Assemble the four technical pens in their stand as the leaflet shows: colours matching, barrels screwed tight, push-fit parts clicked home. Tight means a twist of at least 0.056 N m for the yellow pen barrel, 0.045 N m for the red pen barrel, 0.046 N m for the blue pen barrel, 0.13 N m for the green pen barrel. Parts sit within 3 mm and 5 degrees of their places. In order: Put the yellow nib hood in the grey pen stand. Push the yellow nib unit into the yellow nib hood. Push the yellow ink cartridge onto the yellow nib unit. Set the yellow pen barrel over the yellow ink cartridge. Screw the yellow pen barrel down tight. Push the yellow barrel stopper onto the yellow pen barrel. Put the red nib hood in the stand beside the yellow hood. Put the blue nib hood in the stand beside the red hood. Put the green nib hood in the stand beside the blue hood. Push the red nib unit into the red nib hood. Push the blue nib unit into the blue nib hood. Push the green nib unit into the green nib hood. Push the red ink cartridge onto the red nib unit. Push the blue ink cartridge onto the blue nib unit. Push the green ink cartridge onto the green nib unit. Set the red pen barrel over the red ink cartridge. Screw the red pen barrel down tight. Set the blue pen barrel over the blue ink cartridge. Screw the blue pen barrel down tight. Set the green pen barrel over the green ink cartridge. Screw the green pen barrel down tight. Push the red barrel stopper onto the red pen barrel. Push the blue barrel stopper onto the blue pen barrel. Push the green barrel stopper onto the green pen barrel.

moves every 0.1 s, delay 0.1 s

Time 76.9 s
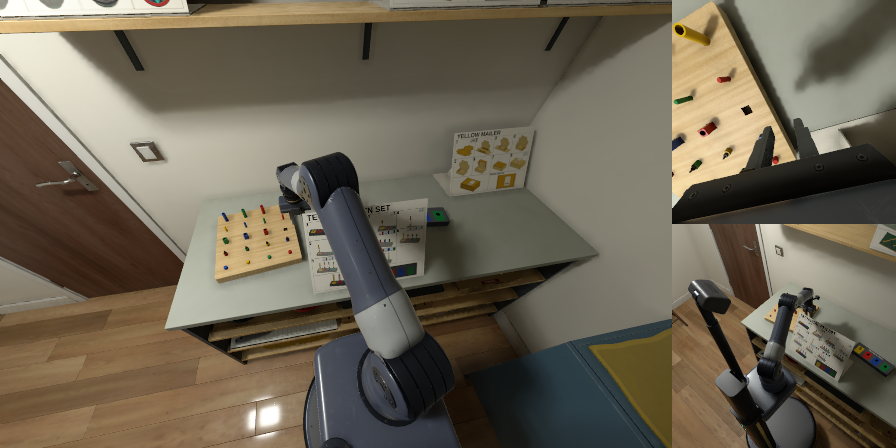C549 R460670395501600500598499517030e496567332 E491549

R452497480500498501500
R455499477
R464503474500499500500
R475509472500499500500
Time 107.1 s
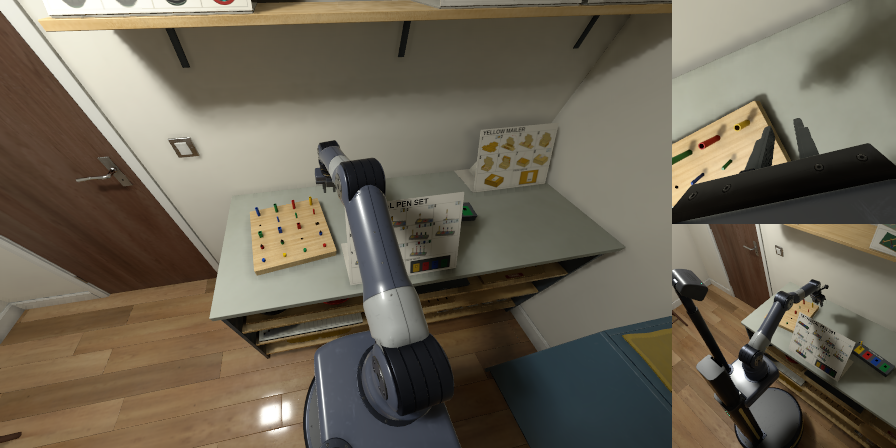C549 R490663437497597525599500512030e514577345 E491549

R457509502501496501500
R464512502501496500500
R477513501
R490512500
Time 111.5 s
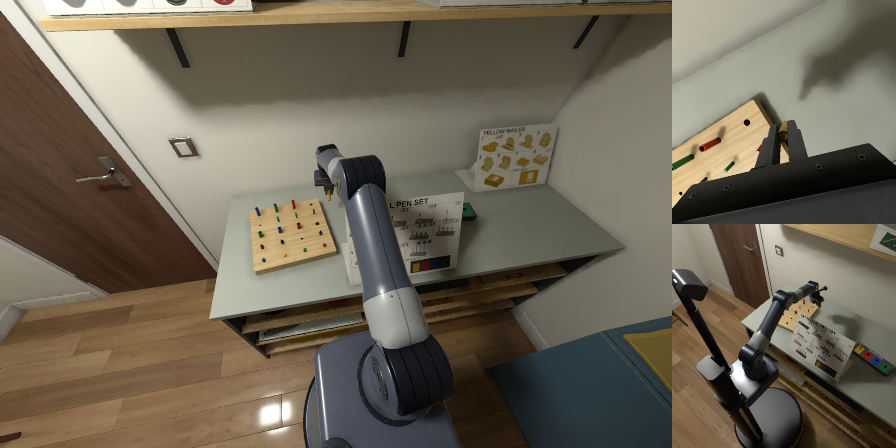C549 R495664434499596526600500502013e514574343 E491549

R550491489500510500500
R544492491499508499500
R532494493499506499500
R519496495500504500500
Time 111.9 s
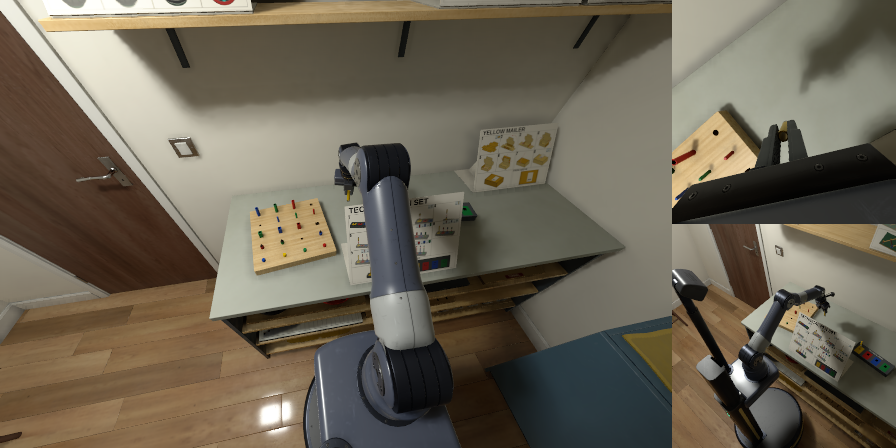C549 R515661430503597526599500489013e523565340 E491549

R509497497
hold
hold
hold
hold
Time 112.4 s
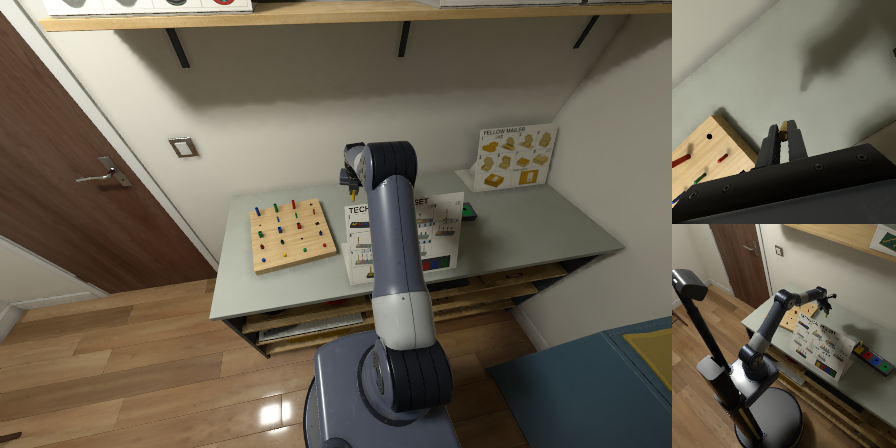C549 R518660429504597526599500486013e526564339 E491549

hold
R499500499
hold
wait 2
B500496500
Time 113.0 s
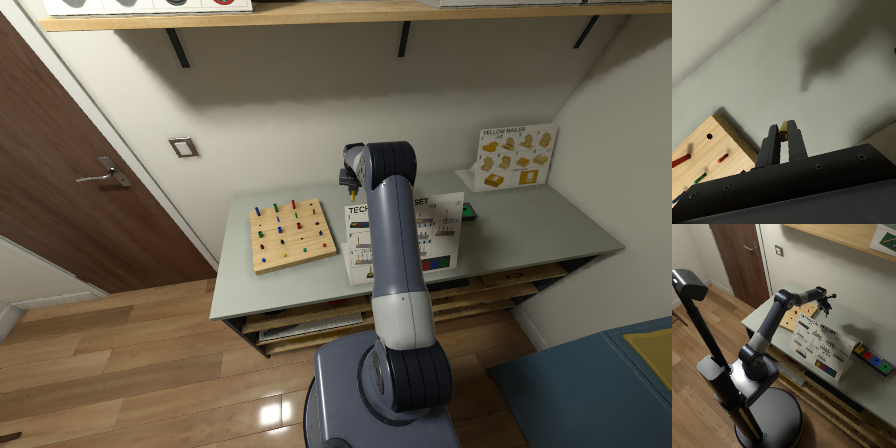C549 R518660429504597526599500486013e526564339 E491549

B502485500
B504470500
B506456500
B507449499
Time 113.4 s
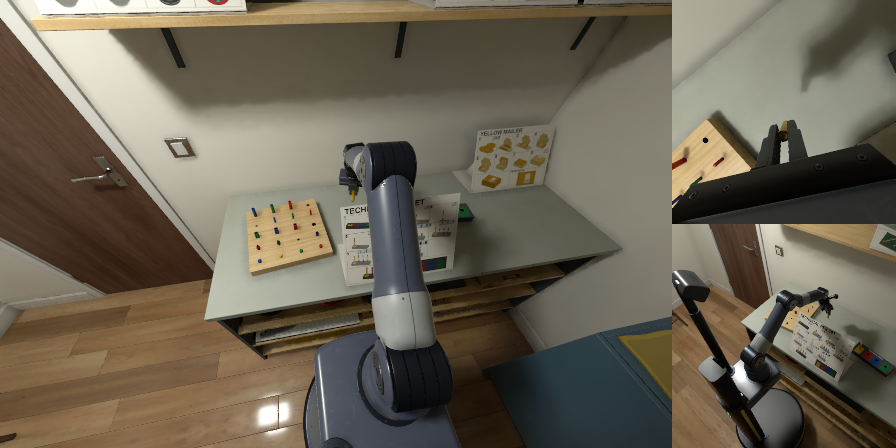C549 R519660429504597526599500486013e527564340 E491549

B507447499
B506451500
B505461500
B503475500
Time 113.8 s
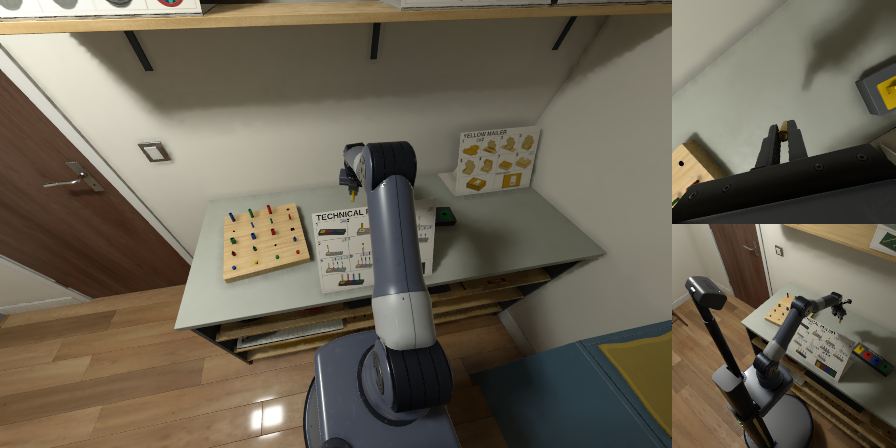C549 R518660429503597526599500486013e525564339 E491549

B501490500
hold
hold
hold
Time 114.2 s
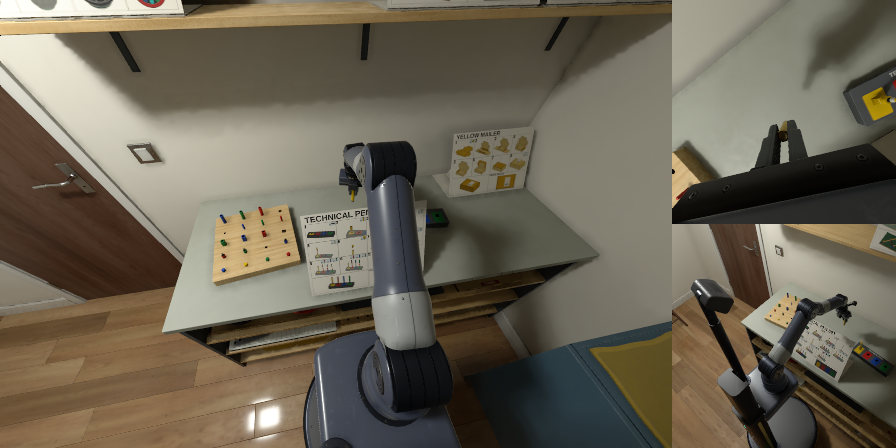C549 R518660429503597526599500486013e525564339 E491549

hold
hold
hold
R508491497500502500500
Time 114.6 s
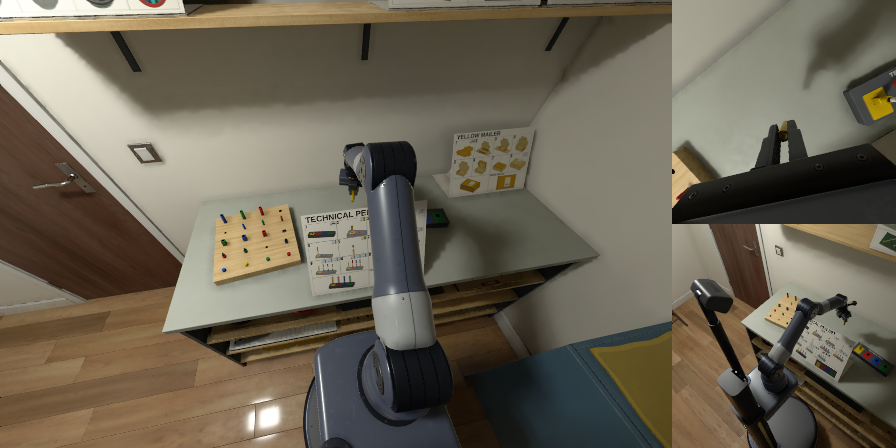C549 R518660429503597526599500486013e526564339 E491549

R517483496500503500500
R529481493500505500500
R539484491500508500500
R547486490500509500500
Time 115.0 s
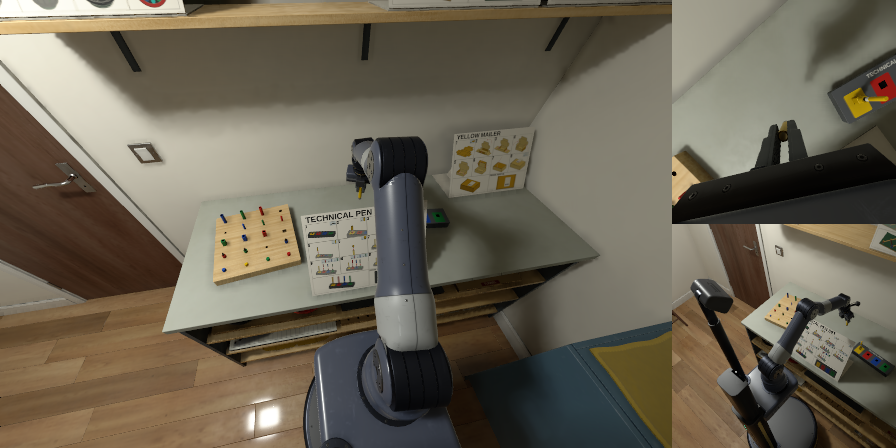C549 R525655428505597525598500482013e529560337 E491549

R551488489500510500500
R552490488500510500500
R552491488500510499500
R549495489500509499500
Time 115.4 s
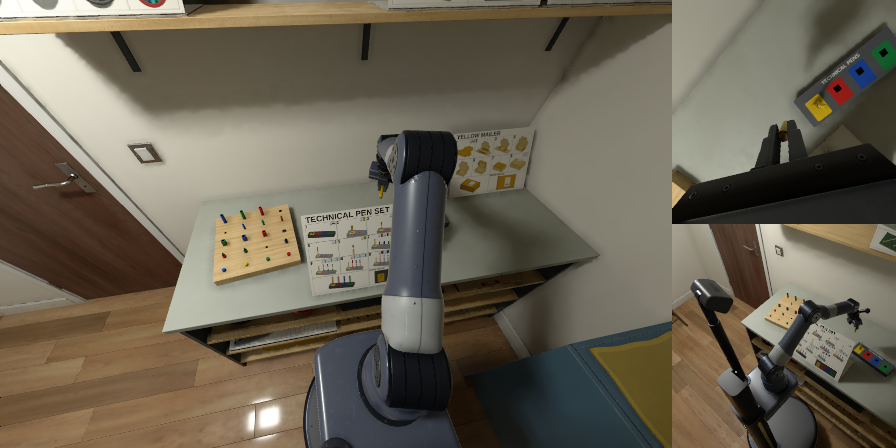C549 R547650424508597525595501467013e538555333 E491549

R542500490500508500500
R528505493500506500500
R514508496
R505506498
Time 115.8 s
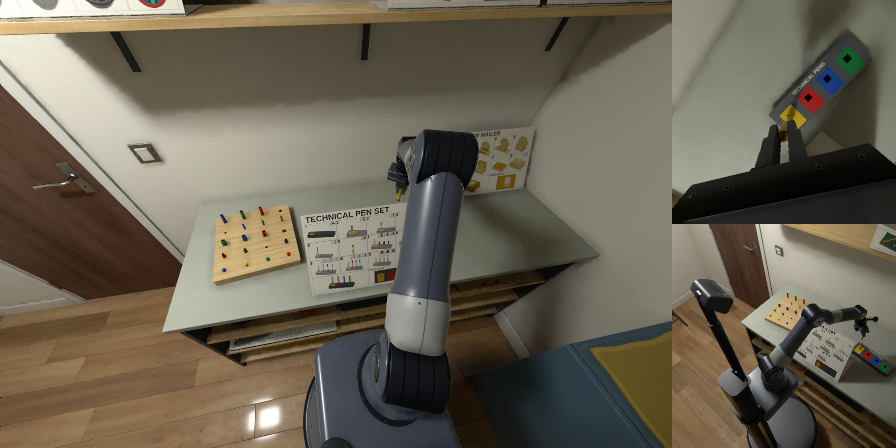C549 R565650420511597523590500456013e546554332 E491549

R501502499500501500500
R500499499
hold
hold
hold
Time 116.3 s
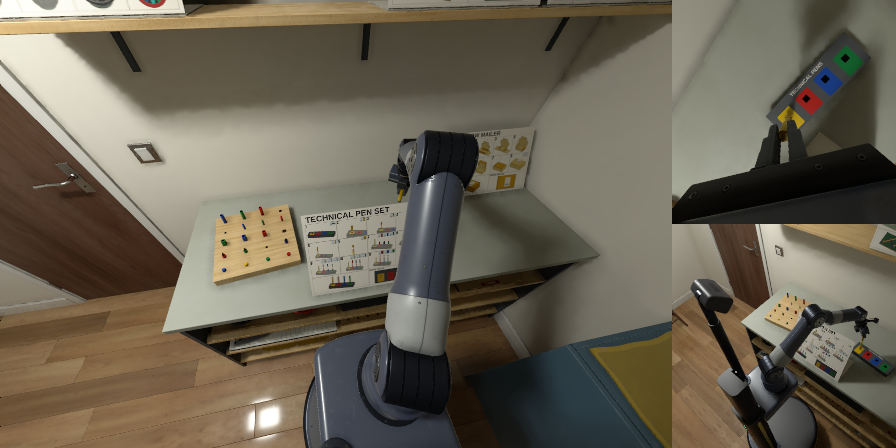C549 R566651420512597523589500455013e546555332 E491549

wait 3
R500503499
R500507499
R501508499
R501508499
R500512498
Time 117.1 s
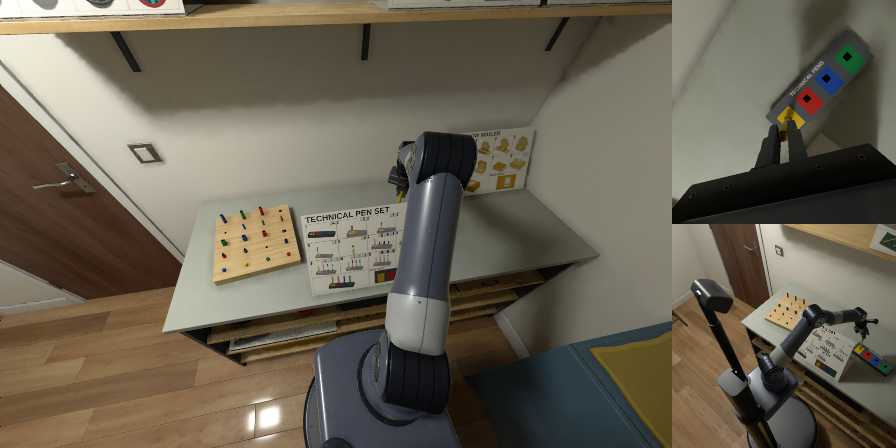C549 R566654420512597523589500455013e546556333 E491549

R500516498
R500518499
R500518500
R500514500
